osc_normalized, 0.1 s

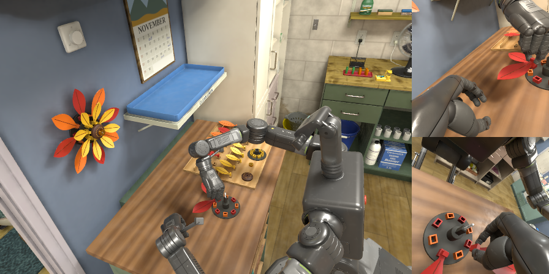R 481 69 75, 6 10 -99, -88 47 -1, 0, tips 15 36 124, 16 57 126, 7 45 63, -10 42 56, -22 42 50. L 533 249 63, -8 -37 -93, -78 60 -17, 26, tips 15 -26 124, 24 -68 126, 6 -67 125, -10 -40 66, -21 -39 60. Base. Camera 145 752 920, 38 -73 -57, -90 -42 -6

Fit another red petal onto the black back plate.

[-0.023, 0.021, -0.028, 0.000, 0.000, 0.000, 1.00, 0.000, 0.000, 0.000, 0.000, 0.000, 0.000, 0.000, 0.000, 0.000, 0.000, 0.000, 0.000, 0.000, 0.000, 0.000, 0.000, 0.000, 0.000, 0.000, 0.000, 0.000, 0.45, 0.000, 0.000, 0.000, 0.000, 0.000, 0.000, 0.000, 0.000, 0.000, 0.000, 0.000, 0.000, 0.000, 0.000, 0.000, 0.000, 0.000, 0.000]
